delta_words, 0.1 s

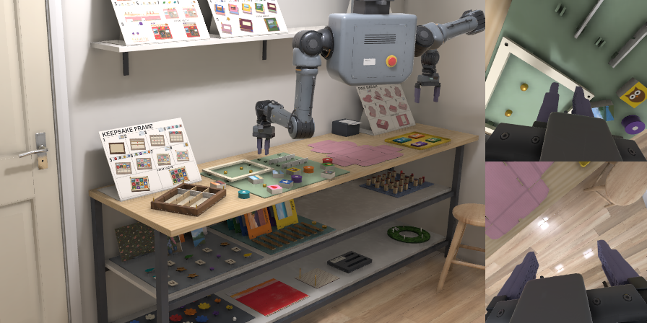R 911 605 3158, 0 100 0, 96 0 28, 94. L 106 817 2936, -1 100 0, 92 1 -39, 24. Base. Camera 908, 0 28 96, 100 -1 0

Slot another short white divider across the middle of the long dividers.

R right 0 tipaway 0 L right 37 up 1 away 53 cw 12
